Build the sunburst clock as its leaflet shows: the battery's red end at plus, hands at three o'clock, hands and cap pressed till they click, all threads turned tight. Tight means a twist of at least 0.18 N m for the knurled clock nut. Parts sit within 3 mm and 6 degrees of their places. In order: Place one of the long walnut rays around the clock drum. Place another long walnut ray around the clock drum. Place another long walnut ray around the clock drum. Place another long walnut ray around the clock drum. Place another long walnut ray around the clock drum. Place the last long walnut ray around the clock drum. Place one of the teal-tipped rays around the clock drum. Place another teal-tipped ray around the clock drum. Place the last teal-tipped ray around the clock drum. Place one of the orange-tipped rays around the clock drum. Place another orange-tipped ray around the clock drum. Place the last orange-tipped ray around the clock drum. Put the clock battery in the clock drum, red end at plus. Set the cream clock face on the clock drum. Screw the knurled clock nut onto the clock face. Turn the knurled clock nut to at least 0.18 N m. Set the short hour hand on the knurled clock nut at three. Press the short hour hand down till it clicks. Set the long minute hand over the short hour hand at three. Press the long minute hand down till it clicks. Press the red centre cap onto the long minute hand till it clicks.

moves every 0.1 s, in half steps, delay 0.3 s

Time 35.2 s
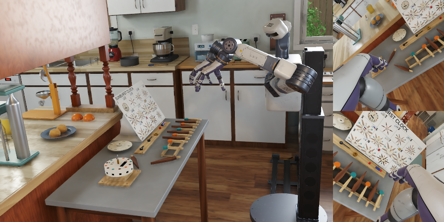C518 R541627777500600500404500528096t515488623i521606624m504606625r487607622l472604602e595590848 L544608663500600500596500471096t515512623i521394624m504394625r487393622l472396602e631592614

hold
R500496500 L500496500
R500484500e500484500 L500484500e500484500
R500468500e500466500 L500468500e500466500
R500454500e500454500 L500454500e500454500
R502444500e502450498 L500444500e496452500
R500448500e500454498 L500448500e496456500
R500454500e500456500 L500454500e498456500
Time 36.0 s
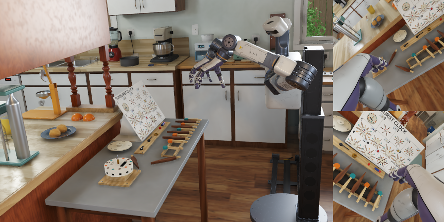C518 R541621777500600500404500528096t515488623i521606624m504606625r487607622l472604602e595584848 L544601663500600500596500471096t515512623i521394624m504394625r487393622l472396602e631586614

R500458500e500456500 L500456500e500456500
R500458500e500456500 L500458500e500456500
R500456500e500456500 L500456500e500456500
R500456500e500456500 L500456500e500454500
R500464500e498460500 L500464500e504458500
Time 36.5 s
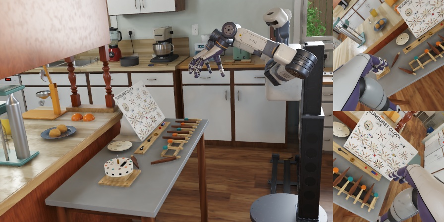C518 R541609777500600500404500529096t515488623i521606624m504606625r487607622l472604602e595572847 L544589663500600500596500471096t515512623i521394624m504394625r487393622l472396602e630575614

R500480500e498474502 L500482500e506470500
L500494500
hold
hold
hold
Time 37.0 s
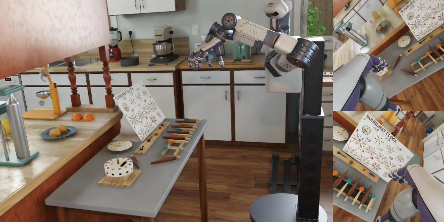C518 R541602777500600500404500528096t515488623i521606624m504606625r487607622l472604602e595564848 L544582663500600500596500471096t515512623i521394624m504394625r487393622l472396602e631566614

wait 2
R500500500 Lr500503501
Li501500500m501500500r500525500l501510505
Li502500500m502500500r501555484l504540505
Lr502560458l507562484
Li502500500r503539446l506553457
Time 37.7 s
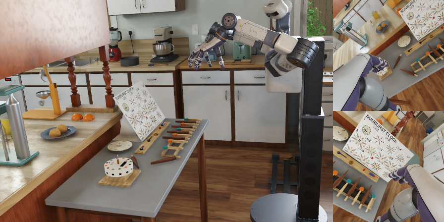C518 R541602777500600500404500529096t515488623i521606624m504606625r487607622l472604602e595564848 L544582663500600500596500471096t515512623i521394624m504394625r487395622l472396602e631566614

Lr502514464l503526456
Lr501502487l500503472
Lr500500498l500500493
Lr500499496l500499496 B500501499
B500506495
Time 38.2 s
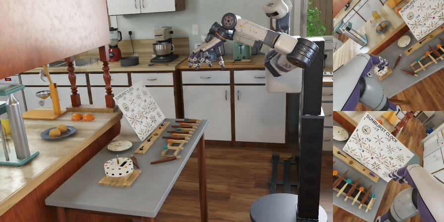C518 R541602777500600500404500528096t515488623i521606624m504606625r487607622l472604602e595564848 L544582663500600500596500471096t515512623i524395624m506394625r490460570l479462566e631566614

Lr500500498l501500498 B500514486
Lr500500499l501500499 B500524476
B500535466
B499544459
B497551452
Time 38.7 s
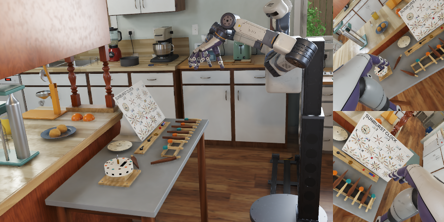C518 R542602777500600500405500531096t515488623i521606624m504606625r487607622l472604602e597564845 L541582663500600500595500469096t515512623i524395624m506394625r490460567l479461560e624566610

B494558445
B492563441
B489567437
B485568435
B482567435
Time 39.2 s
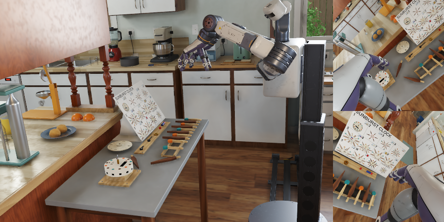C518 R542602772500600500412500547096t515488623i521606624m504606625r487607622l472604602e609564828 L522582660500600500588500453096t515512623i524395624m506394625r490460566l479461560e593566592

B479565436
B477560439
B477556443
B477549449
B477541455
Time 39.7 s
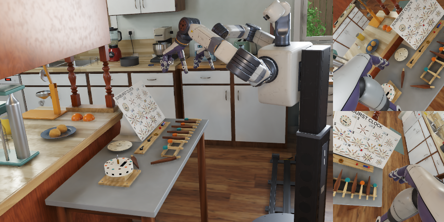C518 R548602760500600500427500568096t515488623i521606624m504606625r487607622l472604602e627564800 L500582657500600500573500432096t515512623i524395624m506394625r490460566l479461560e557566575

B480533462
B485525471
B490516481
B495507491
hold
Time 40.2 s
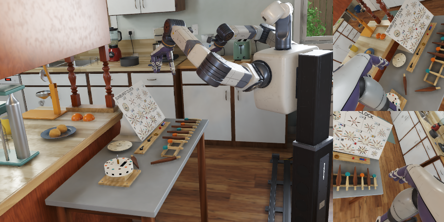C518 R555602751500600500437500578096t515488623i521606624m504606625r487607622l472604602e640564779 L492582656500600500562500422096t515512623i524395624m506394625r490460566l479461560e535566567

hold
hold
hold
hold
hold
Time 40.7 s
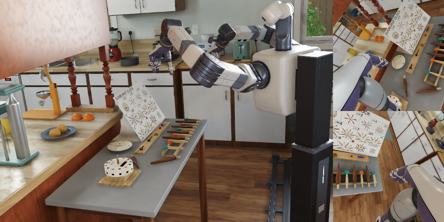C518 R556602751500600500439500579096t515488623i521606624m504606625r487607622l472604602e641564777 L492582657500600500561500420096t515512623i524395624m506394625r490460566l479461560e533566567

L492506500500496498500
L478520501502488494500e486514505
L456538501503476488500e475526510
L436560502505464484500e463540516
L420582505503454480500e453548523
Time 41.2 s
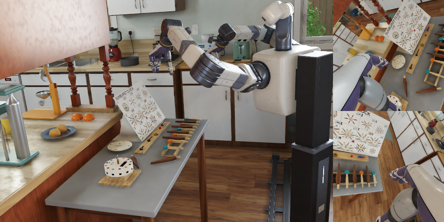C518 R556602751500600500439500579096t515488623i521606624m504606625r487607622l472604602e641564777 L490583657501600500562500422096t515512623i524395624m506394625r490460566l479461560e532567567

L412604509501446478500e446556531
L411626517497440478500e442560540
L413642523493436482500e441566548
L418652529489434487500e440564560
L428654534488438495500
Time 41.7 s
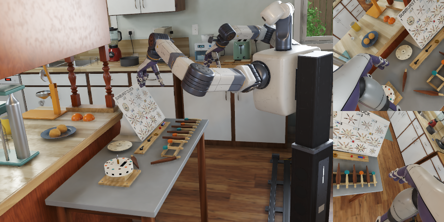C518 R556602751500600500439500579096t515488623i521606624m504606625r487607622l472604602e641564777 L473603658517598506586488450096t515512623i524395624m506394625r490460566l479461560e520579573

L440648538484442503500e446562571
L450636541485448511500e452558575
L458618541485454517500e459546577
L466596538487464521500e468532568
L474572534489472523500e476526560
